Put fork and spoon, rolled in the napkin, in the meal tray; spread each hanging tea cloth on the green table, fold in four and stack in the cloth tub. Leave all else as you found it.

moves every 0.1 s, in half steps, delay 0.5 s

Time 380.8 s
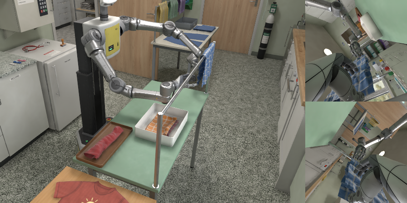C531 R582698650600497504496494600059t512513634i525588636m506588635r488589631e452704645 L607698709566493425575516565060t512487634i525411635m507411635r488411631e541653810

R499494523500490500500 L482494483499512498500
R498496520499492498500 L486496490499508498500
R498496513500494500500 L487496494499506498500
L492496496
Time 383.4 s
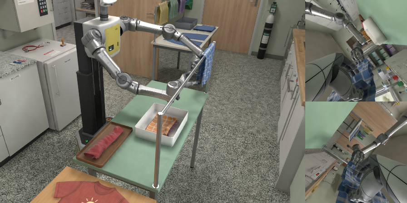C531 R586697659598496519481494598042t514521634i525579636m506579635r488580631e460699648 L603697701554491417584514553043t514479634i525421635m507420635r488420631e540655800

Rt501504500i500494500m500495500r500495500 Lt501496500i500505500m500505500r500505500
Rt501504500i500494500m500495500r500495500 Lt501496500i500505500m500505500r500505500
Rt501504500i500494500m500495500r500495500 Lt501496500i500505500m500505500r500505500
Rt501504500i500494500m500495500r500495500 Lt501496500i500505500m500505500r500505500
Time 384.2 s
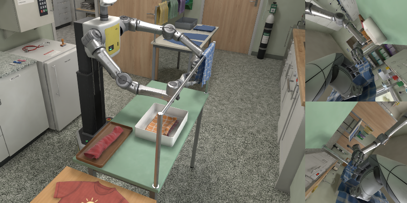C531 R586697659598496519481494598019t515530634i525564636m506567635r488568631e460699648 L603697701554491417584514553021t515470634i525433635m506432635r489432631e540655800

Rt501504500m500495500r500495500 Lt501496500i500506500m500505500r500505500
Rt501504500i499497499m500495500r500495500 Lt501496501i500506500m500505500r500505500
Rt501504500m500495500r500495500 Lt501496501i500506499m500505500r500506500
Rt501505500m500495500r500495500 Lt501495500m500505500r500505500
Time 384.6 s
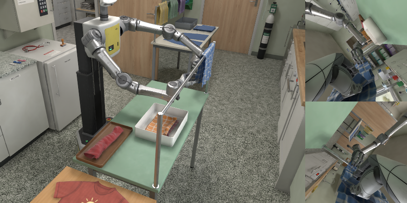C531 R586697659598496519481494598008t516535634i525557635m506561635r488562631e460699648 L603697701554491417584514553011t516465634i525439636m506439635r489438631e540655800

Rt501505500 Lt501493500
Rt501506500 Lt501492499
Rt501504499i499499500m500498499 Lt501489497i498506498m500504498
Rt502516495i498493498m500494497 Lt503478492i496512495m499508496
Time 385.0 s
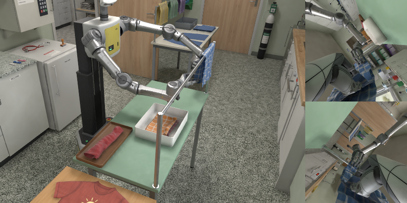C531 R586697659598496519481494598000t517539634i525553635m506555635r488556631e460699648 L603697701554491417584514553000t517461635i525445636m507445636r489444632e540655800

Rt503526489i496486494m499491495 Lt504468486i495517492m499511494
Rt504532486i496483492m499490494 Lt504467485i495518492m499511494
Rt504531486 Lt504468485
Rt504530487 Lt504468485
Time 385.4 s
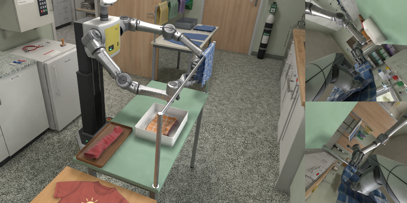C531 R586697659598496519481494598000t517540636i525554635m506553636r488552631e460699648 L603697701554490417584514553000t517459636i526446636m507446637r489449632e540655800

Rt504530487 Lt504469486
Rt504530487 Lt504469486
Rt504530487 Lt504469486
Rt503529487 Lt504469486
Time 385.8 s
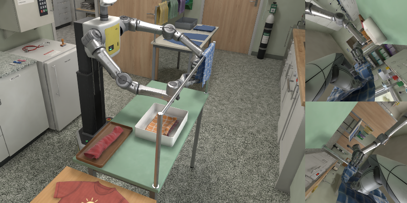C531 R586697659598496519481494598000t517542635i524554636m506552636r488552631e460699648 L603697701554490417584514553000t517458635i525447635m508447636r489449632e540655800

Rt503529487 Lt504469486
Rt503529487 Lt504469486
Rt503529487 Lt504469486
Rt503529487 Lt504469486
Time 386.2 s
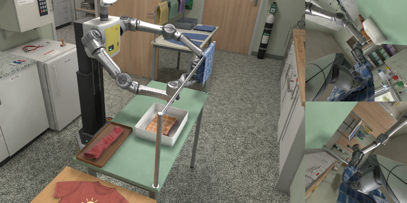C531 R586697659598496519481494598000t517543635i524554636m506552636r488552631e460699648 L603697701554490417584514553000t517458635i525447635m509447636r489449632e540655800

Rt503529487 Lt504469486
R498498501t503529487 Lt504469486
Rt503529487 L498496501t504469486
Rt503529487 Lt504469486
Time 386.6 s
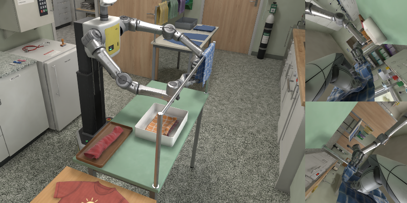C531 R586697659598496519481494598000t517543635i524554636m506552636r488552631e460699648 L603697701554490417584514553000t517458635i525447635m509447636r489449632e540655800

Rt503529487 Lt504469486
Rt503529487 L496498501t504469486
Rt503529487 Lt504469486
Rt503529487 Lt504469486
Rt503529487 Lt504469486
Rt503529487 Lt504469486
Rt503529487 Lt504469486
Rt503529487 Lt504469486
Rt503529487 Lt504469486
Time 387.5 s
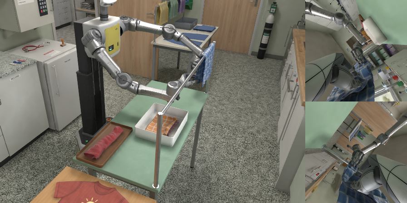C531 R586697659598496519481494598000t517543635i524554636m506552636r488552631e460699648 L603697701554490417584514553000t517458635i525447635m509447636r489449632e540656800

Rt503529487 Lt504469486
Rt503529487 Lt504469486
Rt503529487 L496496501t504469486
Rt503529487 Lt504469486
Rt503529487 Lt504469486
Rt503529487 Lt504469486
Rt503529487 Lt504469486
Rt503529487 Lt504469486
R494496502503500501500t503529487 L492496502499498503500t504469486
R492494502505500503500t503529487 L490494503497498505500t504469486
R486490502508500504500t503529487 L487492506495496510500t504469486
R482488504510500505500t503529487 L484490507492494513500t504469486
R478486505515498506500t503529487 L480486509489490518500t504469486
R477484507517498507500t503529487 L477484512488490523500t504469486
R475484508520498508500t503529487 L475484514487490523500t504469486
R473482507520498510500t503529487 L475482512487488523500t504469486
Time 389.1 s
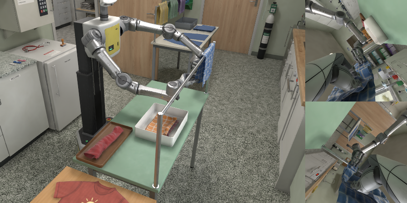C531 R585697659598497519481491598000t517543635i524554636m506552636r488552631e459700648 L602696701556491418582519554000t517458635i525447635m509447636r489449632e540655802

R473482507520498510500t503529487 L475482512487488523500t504469486
R475482506518498509500t503529487 L475480512487490523500t504469486
R475480506520498508500t503529487 L475480512487490525500t504469486
R473480507520498510500t503529487 L475480512487490525500t504469486
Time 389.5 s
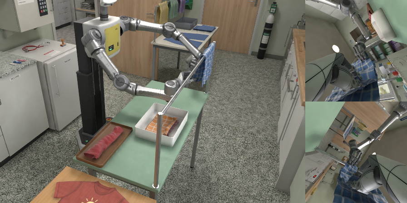C531 R581694660598501520481479596000t517543635i524554636m506552636r488552631e455703646 L598694703563494423574535558000t517458635i525447635m509447636r489449632e540654811

R473480507522498510500t503529487 L475480512489492525500t504469486
R473478507522496510500t503529487e489514506 L475476512490492526500t504469486
R472478505523496512500t503529487 L475476512492492528500t504469486
R471476507523498512500t503529487 L475474512492492528500t504469486
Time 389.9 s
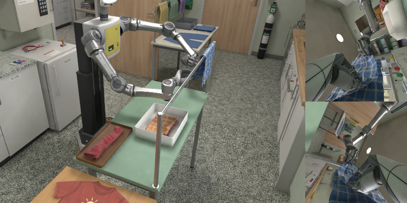C531 R576691661598505521482465592000t517543635i524554636m506552636r488552631e450706645 L594690706570499429561552560000t517457635i526447635m509447636r489449632e540656820

R471476507523498512500t503529487 L473476513492494528500t504469486e495500523
R473476507523498512500t503529487 L473474515490494526500t504469486e493498525
R473476507525498511500t503529487 L475472514492494526500t504469486
R473474507525496511500t503529487 L477472514492496528500t504469486
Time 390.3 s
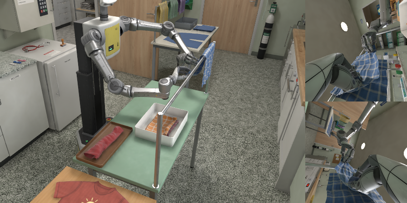C531 R571687663596510524484449585000t517543635i524554636m506552636r488551631e446709645 L590687708574508433546566559000t517457635i526447635m509447636r489449632e538656828

R473474507525496513500t503529487 L475472512492498528500t504469486
R473472507527498512500t503529487 L475472514492498528500t504469486
R471472507527498512500t503528487 L475470512493498525500t504469486
R471472507528498514500t503528487 L477468514493500525500t504469486
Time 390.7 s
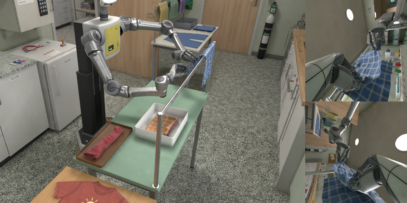C531 R565683664595514527488435575000t517543635i524555636m506552636r488551631e441712644 L585682711575520436528577557000t517457635i526447635m509447636r489449632e536656835

R473470507526498515500t503528487 L477468512493500525500t504469486
R475470506525498513500t503528487 L479468513492500526500t504469486e496480514
R475470506527498512500t503528487 L478468511492502526500t504469486e495480516
R477470506528498514500t503528487 L478468511491502524500t504469486e494482519
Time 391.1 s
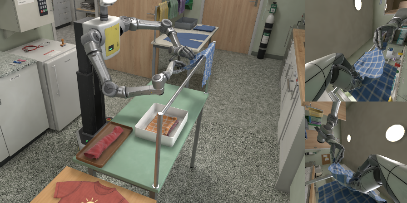C531 R560678665593517532494421561000t517543635i524555636m506552636r488551631e436714643 L580677714571531436511584554000t517457635i526447635m509447636r489449632e535654841

R477470507526498515500t503528487 L478468511491502524500t504469486
R477468507526498515500t503528487 L479466513491502524500t504469486
R477466506526500515500t503528487 L481464513491504524500t504469486
R475462506524500515500t503528487 L479462513489504525500t504469486
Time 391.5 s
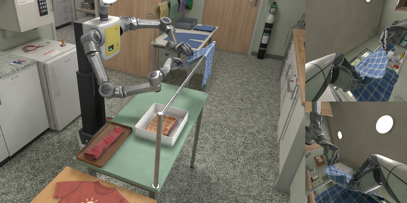C531 R555672667591520537502411545000t517544634i524555636m506552635r488552631e432715641 L576671716563540434495587549000t517457635i526447635m509447636r489449632e533650845

R473460509520502517500t503528487 L478462511487504525500t504469486
R473458509516502518500t503528487 L477460512487504525500t504469486
R473454509516504518500t503528487e491474471 L477456514488504527500t504469486e491478518
R473452509516504518500t503528487e482440445 L477454514488504527500t504469486e489474518
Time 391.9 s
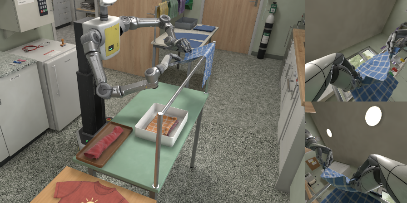C531 R551666668588523542512405528000t517544634i524555636m506552635r488552631e428714638 L572665719554547430481588544000t517457635i526447635m509447636r489449632e531647850

R474450511517504520500t503528487e476416428 L477450514485504526500t504469486e490476516
R474450511516504524500t503528487e478398425 L475448514485504526500t504469486
R471444509518504524500t503528487 L475446514487504525500t504469486
R473442509520504523500t503528487 L477444514487504525500t504469486
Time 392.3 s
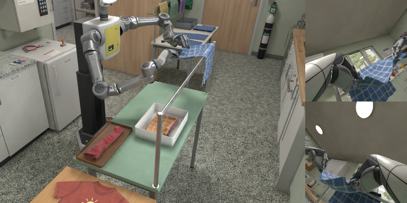C531 R546658670585529544524404515000t517544634i524555636m506552635r488552631e423708630 L567657721543550425466586537000t517457635i526447635m509447636r489449632e529643854

R473442509518504524500t503528487 L479446513489504525500t504469486
R476442510518504524500t503528487 L478444511492506521500t504469486
R477440507518504524500t503528487 L478442511494506519500t504469486
R477440507518506524500t503528487 L480442511494506519500t504470486e485460513
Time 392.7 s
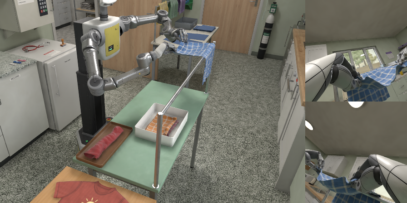C531 R541648672581536546539408502000t517544634i524555636m506551635r488552631e419689616 L562647724531549419451581530000t517457635i526447635m509448636r489449632e526637858

R479438507518506524500t503528487e486378482 L482440510497504518500t504470486e484452509
R481438506518504524500t503528487 L482440510501506515500t504470486e482452510
R483440506515504520500t503528487 L484442507502506512500t504470486
R485448505514504518500t503528487 L488448508503506510500t504470486
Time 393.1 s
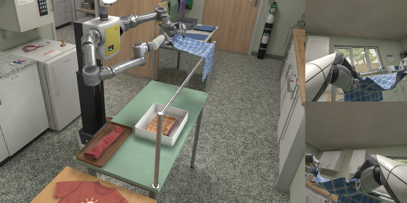C531 R536636674576543549554417489000t517544634i524555636m506551635r488552631e415665607 L558636726520548415439574528000t517457635i526447635m509448636r489449632e523631862

R489460504511504515500t503528487 L491460505502504508500t504470486
R492470502508502510500t503528487 L495472504t504470486
R494482502504502505500t503527487 L494482502501500502500t504470486
Rt503527487 L496492501t504470486
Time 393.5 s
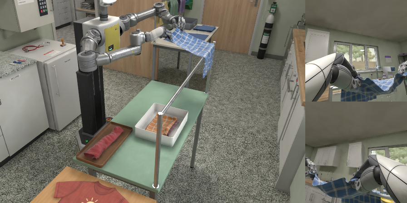C531 R532625675570548552566428477000t517544634i524555636m506551635r488552631e412642604 L555624727511549414432567530000t517457635i526447635m509448636r489449632e519621864

Rt503527487 Lt504470486
Rt503527487 Lt504470486
Rt503527487 Lt504470486
Rt503527487 Lt504470486
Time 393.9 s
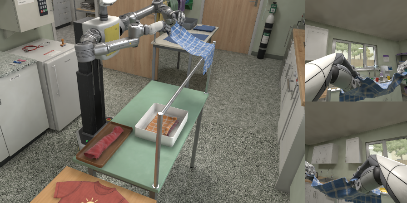C531 R531618675567550554571436472000t518544634i524555636m506551635r488552631e410632605 L553618728508551414430564532000t517457635i526447635m509448636r489449632e517616865

Rt503527487 Lt504470486
Rt503527487 Lt504470486
Rt503527487 L498500501t504470486
R498498501501500502500t503527487 Lt504470486
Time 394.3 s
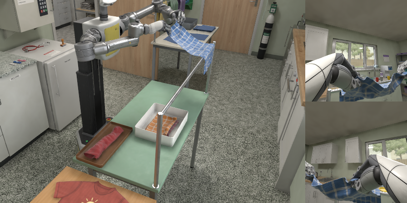C531 R531618675567550554571436471000t518544634i524555636m506551635r488552631e410632605 L553618728508551414430564532000t517457635i526447635m509448636r489449632e517616865

Rt503527487 Lt504470486
Rt503527487 Lt504470486
Rt503527487 Lt504470486
Rt503527487 Lt504470486
